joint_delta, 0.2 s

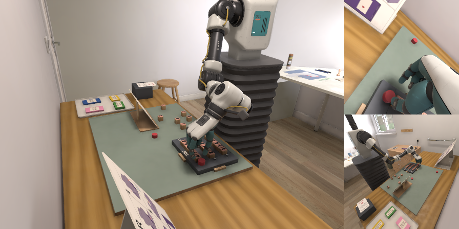R joints 21 16 78 -21 -88 73, 482 -450 79, 0 0 -100, 20 -98 0, 17, tips 15 24 124, 15 70 126, 6 43 74, -10 40 66, -21 39 59. Torso joints 436. Base. Camera 1063 -714 534, -86 25 -44, 27 96 2

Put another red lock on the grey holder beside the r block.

R489555505567541446501t500500500i500499500m499501500r500500500l500500500 B500500500
